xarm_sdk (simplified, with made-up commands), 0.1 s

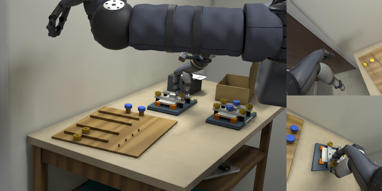R 434 -558 72, 2 -2 -100, 81 -59 2, 17, tips 15 29 124, 24 59 126, 6 63 126, -10 42 56, -22 42 51. L 611 -4 357, 0 0 -100, -100 0 0, 96, tips 15 12 123, 21 -106 124, 4 -106 125, -13 -107 122, -28 -104 102. Base. Camera 72 1142 578, 28 -92 -29, -95 -30 6
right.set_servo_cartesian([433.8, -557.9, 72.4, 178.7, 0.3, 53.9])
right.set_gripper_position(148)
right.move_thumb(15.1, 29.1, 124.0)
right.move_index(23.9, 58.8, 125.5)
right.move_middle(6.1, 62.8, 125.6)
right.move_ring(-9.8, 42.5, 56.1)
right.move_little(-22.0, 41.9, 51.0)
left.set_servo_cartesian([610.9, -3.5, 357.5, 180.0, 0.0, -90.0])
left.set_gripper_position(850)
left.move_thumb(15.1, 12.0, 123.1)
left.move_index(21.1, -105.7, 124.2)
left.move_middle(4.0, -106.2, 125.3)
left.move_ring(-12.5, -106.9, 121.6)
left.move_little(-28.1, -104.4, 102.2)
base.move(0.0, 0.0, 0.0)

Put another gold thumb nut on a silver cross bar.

right.set_servo_cartesian([433.3, -558.3, 68.8, 178.6, 0.4, 53.9])
right.set_gripper_position(13)
right.move_thumb(15.2, 36.4, 122.1)
right.move_index(23.6, 57.0, 125.0)
right.move_middle(6.4, 56.9, 123.3)
right.move_ring(-10.0, 41.9, 56.7)
right.move_little(-21.7, 41.9, 50.9)
left.set_servo_cartesian([610.9, -3.4, 357.4, 180.0, 0.0, -90.0])
